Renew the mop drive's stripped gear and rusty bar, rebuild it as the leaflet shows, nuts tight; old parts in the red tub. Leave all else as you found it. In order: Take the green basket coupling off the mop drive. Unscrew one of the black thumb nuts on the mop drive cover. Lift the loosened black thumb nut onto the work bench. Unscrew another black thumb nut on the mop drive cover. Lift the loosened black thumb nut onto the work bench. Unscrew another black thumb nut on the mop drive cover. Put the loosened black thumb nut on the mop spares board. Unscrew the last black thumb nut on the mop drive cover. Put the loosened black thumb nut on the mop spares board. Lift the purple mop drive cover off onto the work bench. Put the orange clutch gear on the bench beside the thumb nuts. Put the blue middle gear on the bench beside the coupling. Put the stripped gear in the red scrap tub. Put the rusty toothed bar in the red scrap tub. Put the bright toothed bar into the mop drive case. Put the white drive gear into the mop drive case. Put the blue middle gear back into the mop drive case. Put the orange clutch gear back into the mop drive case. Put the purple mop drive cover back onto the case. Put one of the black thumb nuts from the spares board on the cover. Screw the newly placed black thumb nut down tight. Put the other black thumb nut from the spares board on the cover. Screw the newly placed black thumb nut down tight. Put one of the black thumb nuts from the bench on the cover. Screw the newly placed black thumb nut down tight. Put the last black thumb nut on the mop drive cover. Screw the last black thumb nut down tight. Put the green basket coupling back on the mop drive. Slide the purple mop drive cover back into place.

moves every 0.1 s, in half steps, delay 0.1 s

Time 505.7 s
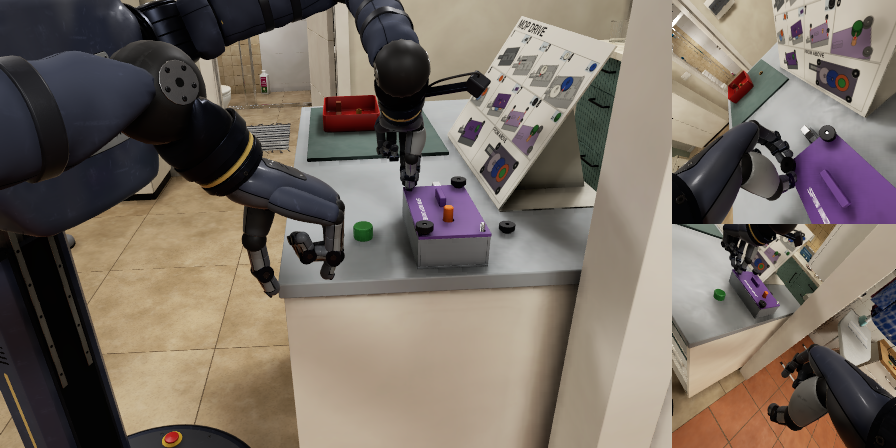C526 R486568358500600500590500543027t515517624i515575625m506543574r490541566l479539559e412518286 L524581450500600500472500404018t516471624i524438625m507438625r490459566l479461559e500505500

L498500500500612500500t501483494m499508497
L498500502500612500500i498510497r500500497l501499497
L498500502498612500500t500483495i498510497m500509497r500500497e437554612
L498500502498610500500l500500498
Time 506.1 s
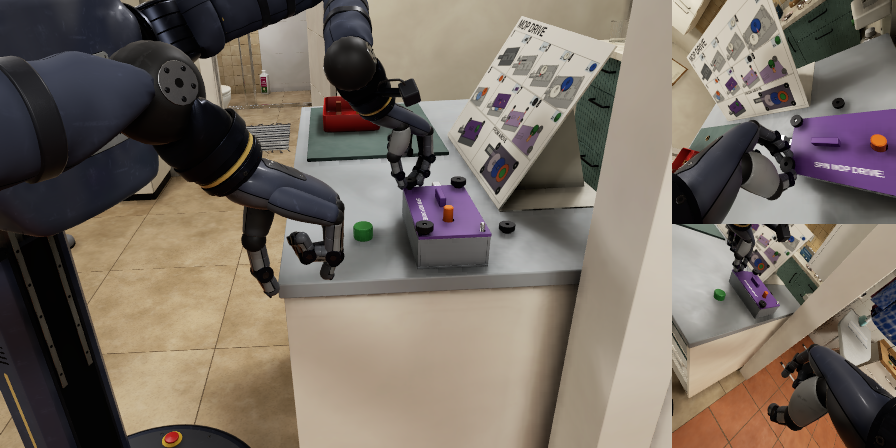C526 R486568358500600500590500543027t515517624i515575625m506543574r490541566l479539559e412518286 L524582450500600500414500449015t516469623i524439625m505438625r490459562l479461556e494506513

L498500504500608498500r500500497l500500498
L498500504500598498500
L500500502498588500500t499483494m500509496r500499497l500499498
L502500502498582500500
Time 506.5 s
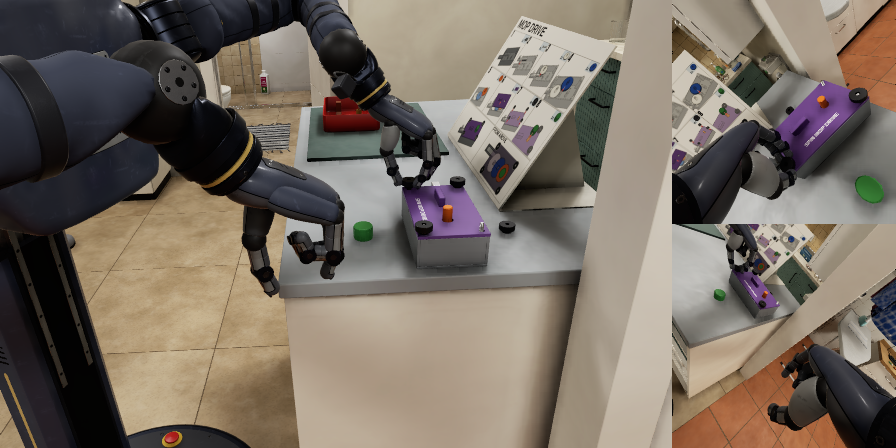C526 R486568358500600500590500543027t515517624i515575625m506543574r490541566l479539559e412518286 L523581450500600501406500535015t516468624i524439625m506438625r490459559l479460553e475519536

L502500502498576500500
L502500502498572500500r499499499l500499499
L502500502498570502500
L502500502498570502500
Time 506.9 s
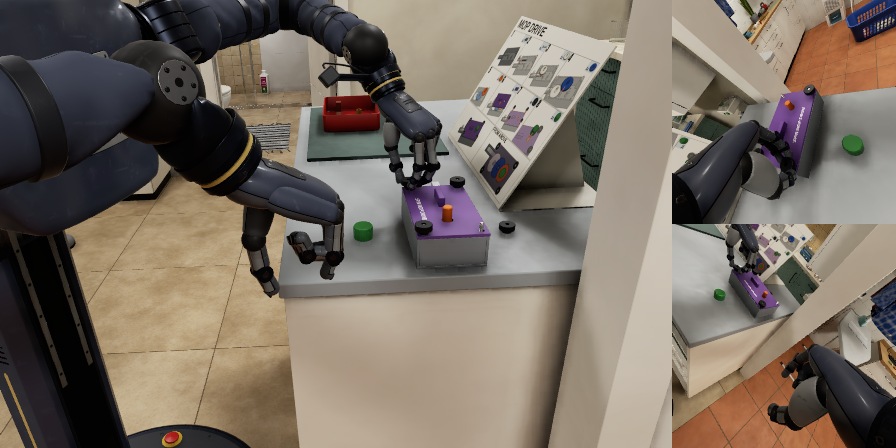C526 R486568358500600500590500543027t515517624i515575625m506543574r490541566l479539559e412518286 L523582451501600501441500581015t516469624i524439625m506438625r490458557l478459552e471521539

L502500502498572502500r500499499
L504500502500574502500e531510481
L504500502500584502500
L502500500498596502500
